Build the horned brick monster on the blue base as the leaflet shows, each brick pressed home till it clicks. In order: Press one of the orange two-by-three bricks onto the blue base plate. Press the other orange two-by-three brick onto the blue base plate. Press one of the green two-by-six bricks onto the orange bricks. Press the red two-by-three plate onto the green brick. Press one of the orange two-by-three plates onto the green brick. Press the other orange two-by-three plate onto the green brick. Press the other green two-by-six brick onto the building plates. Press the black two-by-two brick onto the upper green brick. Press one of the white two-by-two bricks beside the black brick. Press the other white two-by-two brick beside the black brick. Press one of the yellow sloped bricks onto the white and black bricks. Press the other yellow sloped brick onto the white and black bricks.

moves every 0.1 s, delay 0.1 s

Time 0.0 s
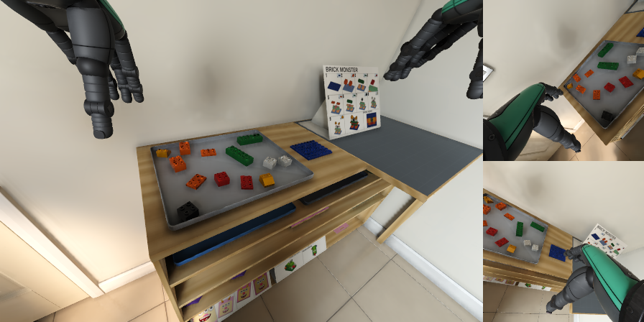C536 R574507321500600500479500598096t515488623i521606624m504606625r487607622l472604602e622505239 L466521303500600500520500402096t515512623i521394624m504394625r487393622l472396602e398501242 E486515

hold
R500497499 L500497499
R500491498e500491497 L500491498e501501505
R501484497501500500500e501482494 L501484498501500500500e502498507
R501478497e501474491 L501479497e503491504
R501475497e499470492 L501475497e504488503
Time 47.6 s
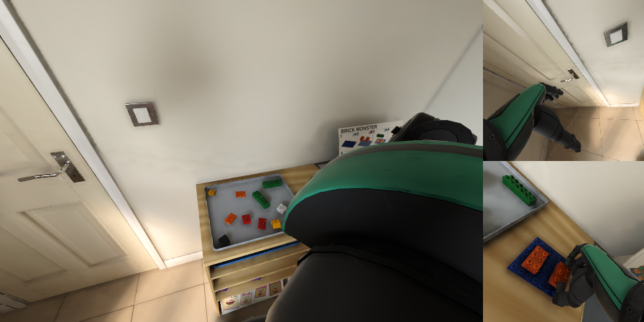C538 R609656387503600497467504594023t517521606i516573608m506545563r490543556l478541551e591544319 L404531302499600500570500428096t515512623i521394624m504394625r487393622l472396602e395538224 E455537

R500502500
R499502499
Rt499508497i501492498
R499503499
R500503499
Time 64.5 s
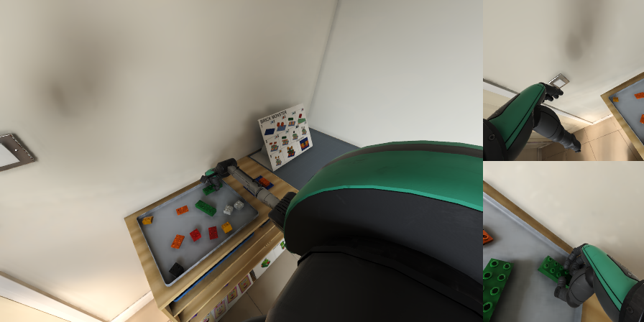C538 R471659398500600500435500576007t518530606i518563607m506543572r490540564l478539558e535595314 L404531302499600500570500428096t515512623i521394624m504394625r487393622l472396602e395538224 E455537

Ri501492497m500500497r500500497l501501498
Rm500500497r500500497l501501498
Rm500500497r500500497l500500498
Rm500500497l500500498
Rm500500497r500501497l500500498
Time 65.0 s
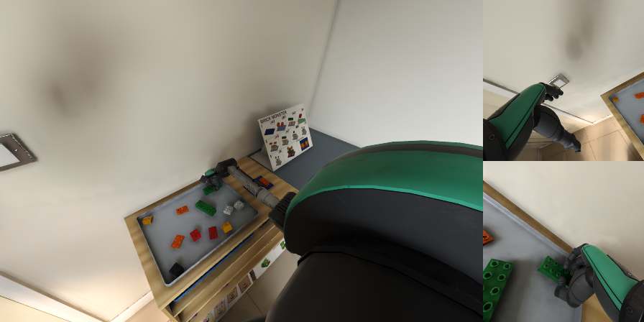C538 R471659398500600500435500576007t518531606i518562608m506543567r490540560l479540554e535595314 L404531302499600500570500428096t515512623i521394624m504394625r487393622l472396602e395538224 E455537

hold
R500499500m500501498l500501498
R500492500
R502482500t500507497i501493497m500501498r499501499
R513471501t500504498i501495498m500501499l500501499
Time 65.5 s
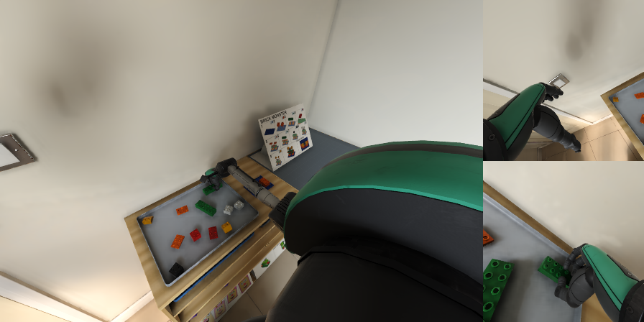C538 R471656398500600500435500576007t518531607i518562608m506544564r490541557l478541552e537595314 L404531302500600500570500428096t515512623i521394624m504394625r487393622l472396602e395538224 E455537

R527466503500499500500i501496498r500501500
R541474505m500500501l500500501
R551487507500499500500t500505498i501495498
R556496508499498500500t500506497i501494497l501500500
R556498508t500507497i501493497r499501499
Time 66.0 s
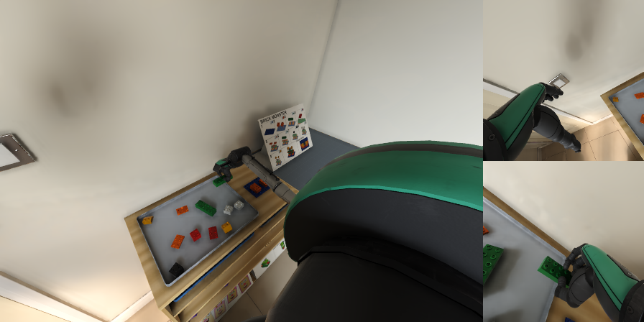C538 R490645401500600501434499575008t518531607i518562608m506545564r490542557l478541552e554593313 L404531302500600500570500428096t515512623i521394624m504394625r487393622l472396602e395538224 E455537

R555499508500499500500t500506497i501494497m500500499l500500499
R555500508500499500500t500504498i501496498
R555501507499498500500m500500501r500500501l500500501
R552503507
R537509505r500499501
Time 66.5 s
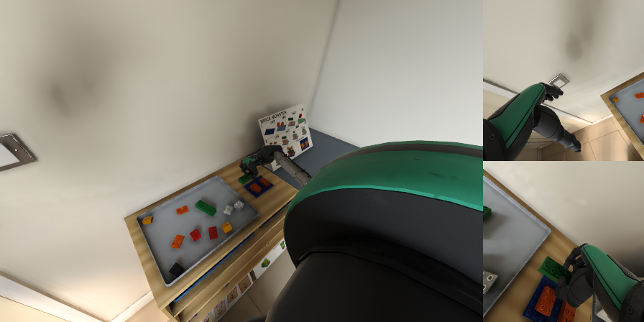C538 R520645404500600500432500573008t517531607i518562608m506545564r490543557l478542552e569589311 L404531302500600500570500428096t515512623i521394624m504394625r487393622l472396602e395538224 E455537

R519513503500500500500
R507510501
R501505500
hold
hold
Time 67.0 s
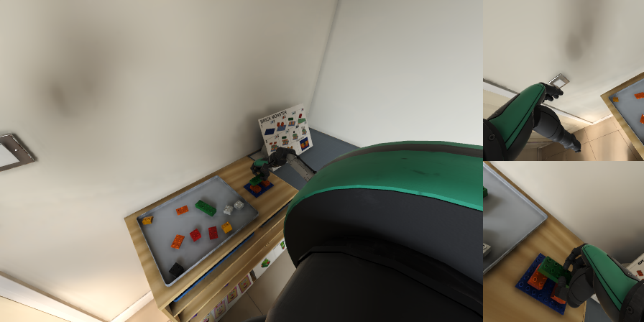C538 R528649405499600500432500573008t517531607i518562608m506545564r490542557l478542552e569589310 L404531302500600500570500428096t515512623i521394624m504394625r487393622l472396602e395538224 E455537

R500500500
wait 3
R500500499
R502502499501501500500
R503504498501502500500
R503504498501502501500
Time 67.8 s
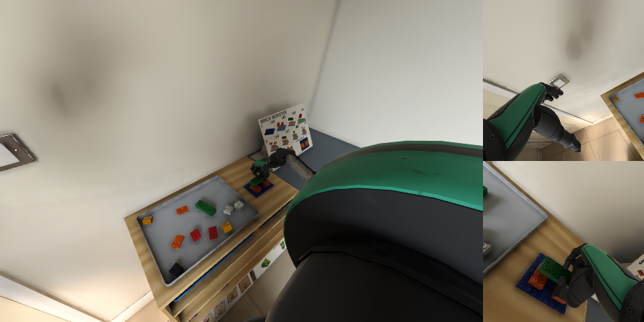C538 R528650405500600501432499574008t517531607i518562608m506545564r490542557l478542552e570590309 L404531302499600500570500428096t515512623i521394624m504394625r487393622l472396602e395538224 E455537

R502504499
R501503499
R500502500
R501502500
hold
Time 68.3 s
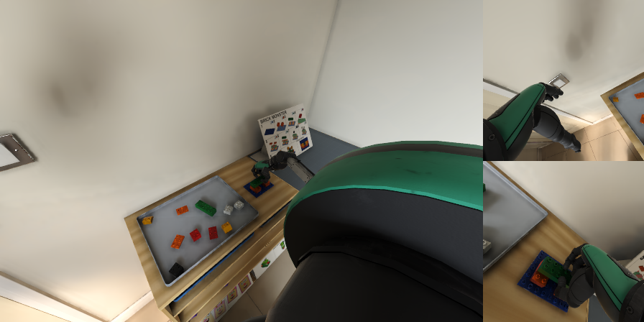C538 R529652405499600501433498575008t517531607i518562608m506545564r490542557l478542552e570590308 L404531302499600500570500428096t515512623i521394624m504394625r487393622l472396602e395538224 E455537

hold
R500502500t500503499m500500501l501499501
R499502500i501495498
Rt501505498m500500499l501500500
R499503499i501494497r500501499l500501499
R500505498t501506498i501493497
R500507498t501507497i501492496m500500499
R500509499t501508497r500500499l500500499
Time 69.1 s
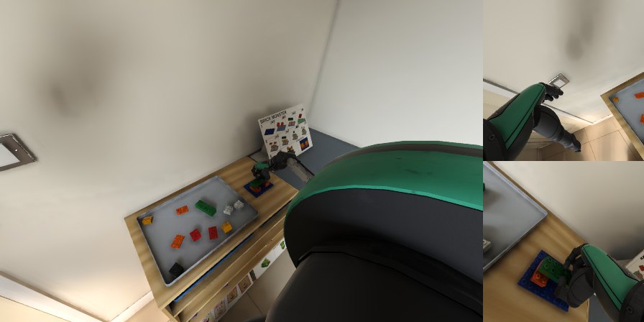C538 R529652405499600502434498575008t517531606i518563607m506545564r490543557l478542552e569591309 L404531302499600500570500428096t515512623i521394624m504394625r487393622l472396602e395538224 E455537

R500511498i502491496
R500513498
R500515498
R500517498
R500518497499500499500
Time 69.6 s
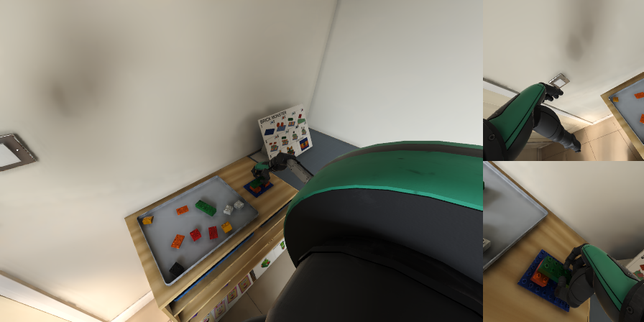C538 R529653405498600503434497575008t518531605i518563607m506545563r490543556l478542551e569591309 L404531302499600500570500428096t515512623i521394624m504394625r487393622l472396602e395538225 E455537

R500501501499500500500
hold
R499502502500500500500
R500502499
hold
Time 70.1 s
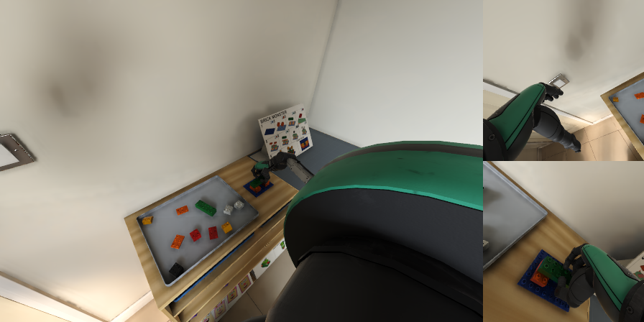C538 R529653405499600502434497575008t518531606i518563608m506545563r490543556l478542551e569591308 L404531302499600500570500428096t515512623i521394624m504394625r487393622l472396602e395538224 E455537

hold
hold
R500502499t501506498i501494498
R500502498t500502499i500498499
Rt500499500i500501500
Rt500498500i500502500
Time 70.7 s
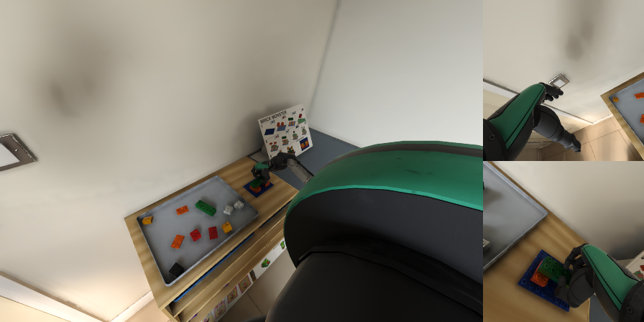C538 R529653405499600502434497575008t517531606i518563608m506545563r490543556l478542551e569591308 L404531302499600500570500428096t515512623i521394624m504394625r487393622l472396602e395538224 E455537

Rt500497501i500502500
Rt500496500i500503500
Rt500492502i499507501m500499502r500499502l500499501
Rt499489501i498512500m500499506l501499504
Rt499488502i498512500m500498507r500498506l501497504
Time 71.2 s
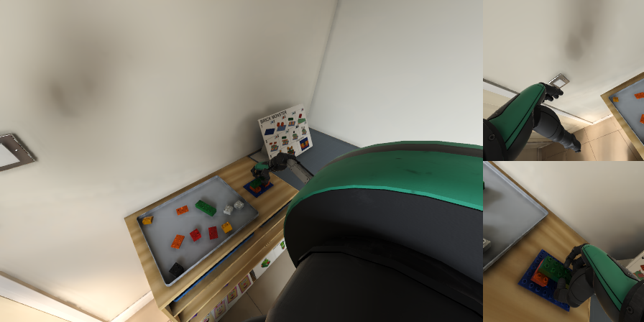C538 R529653404499600502434498575019t517523607i517570607m506544566r490542558l478541552e569591308 L404531302499600500570500428096t515512623i521394624m504394625r487393622l472396602e395538224 E455537

R500500500t499496500i499506500m500500506r500499504l501499505
Rt500501499i500499500m500500505
R500498500r500500502l500500503
R500496499m500500502r500500502
R498490497499501500500r500500502l500500502
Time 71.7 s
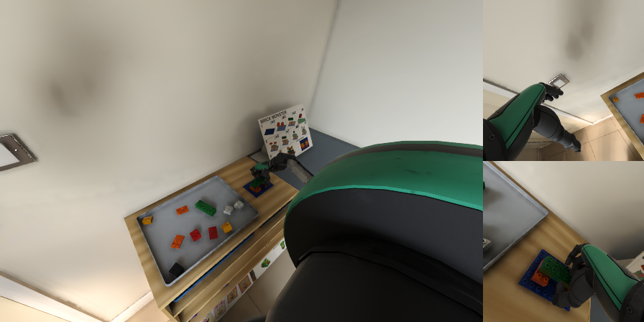C538 R529653404499600502434498575024t517520606i517574607m506543573r490541563l478539558e570591308 L404531302499600500570500428096t515512623i521394624m504394625r487393622l472396602e395538224 E455537

R493485491499502500500r500500502l501500501
R482487477500505499500r500500502l501500501
R472492464500507499500
R467496458499507500500
R467498458499507500500
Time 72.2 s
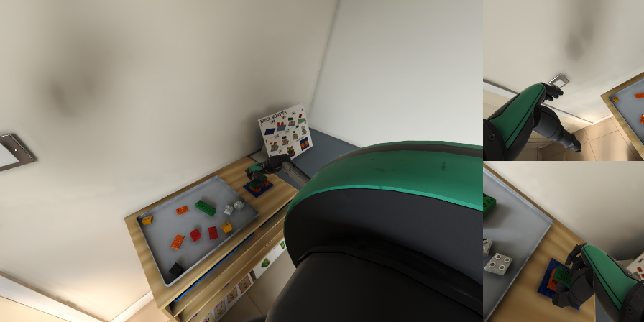C538 R518647391500600501441499581024t517520606i517574607m506543574r490541565l479539560e574594298 L404531302499600500570500428096t515512623i521394624m504394625r487393622l472396602e395538224 E455537

R467500459499507500500
R467500459499507500500
R467500459499507500500e484517473
R467499459499508500500
R467500458499508500500
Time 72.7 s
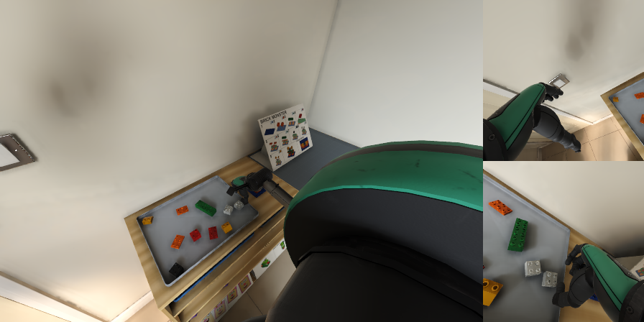C538 R500647369500600500453499588024t517520606i517574607m506543574r490541565l479539560e567603284 L404531302499600500570500428096t515512623i521394624m504394625r487393622l472396602e395538224 E455537

R467500458499507500500
R468500459499507499500
R468501460500507499500e481509479
R468504460500507500500e487505487
R471509463499507500500e492503494
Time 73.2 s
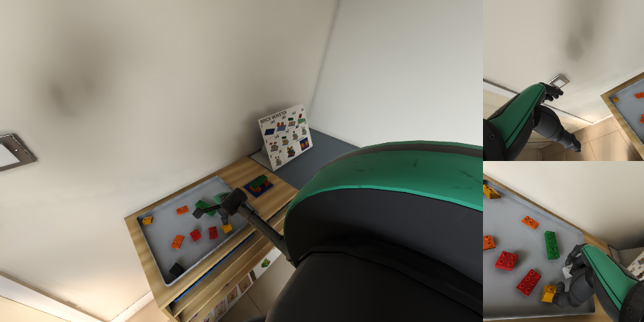C538 R482648346500600500466500594024t517520606i517574607m506543574r490541565l479539560e558609272 L404531302499600500570500428096t515512623i521394624m504394625r487393622l472396602e395538224 E455537

R482514477499505500500e495501499
R493517491e500500503
R498513498499501500500e502499504
R500507500
R500502500500500500500
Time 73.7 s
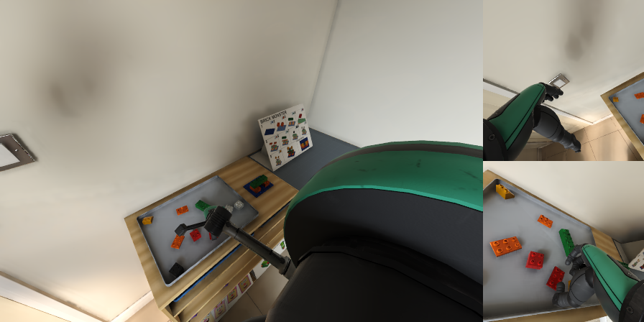C538 R477655340500600499471501596024t517520606i517574607m506543574r490541565l479539560e557609272 L404531302499600500570500428096t515512623i521394624m504394625r487393622l472396602e395538224 E455537

hold
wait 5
R501500500
hold
hold
R501501500
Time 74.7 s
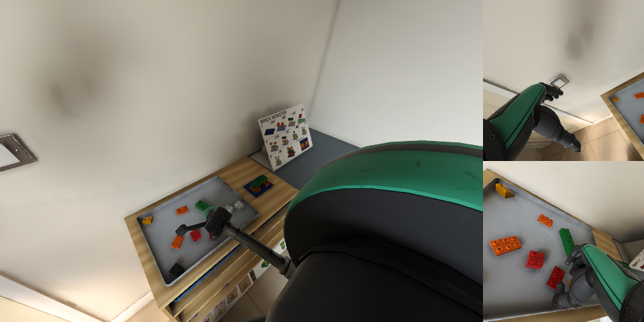C538 R477655340500600499471501596024t517520606i517574607m506543574r490541565l479539560e557609272 L404531302499600500570500428096t515512623i521394624m504394625r487393622l472396602e395538224 E455537

R502505500
R504511499501500500500
R503514499
R501513499
R499509500500500501500
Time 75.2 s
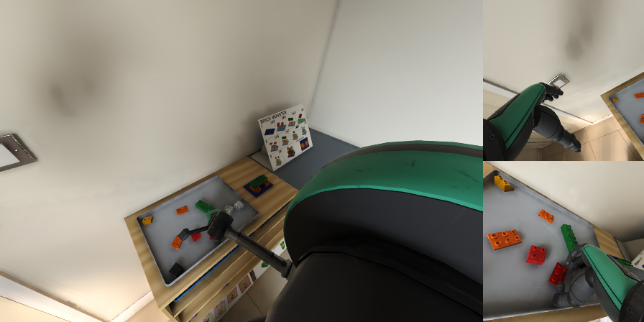C538 R478660340500600500471500596024t517520606i517574607m506543574r490541565l479539560e558609271 L404531302499600500570500428096t515512623i521394624m504394625r487393622l472396602e395538224 E455537

R500507500
hold
R500501500
Rt500500501
Ri500499500
Rt500502501i499500500
Rt501504500
Rt500504500
Rt500499500i500499500
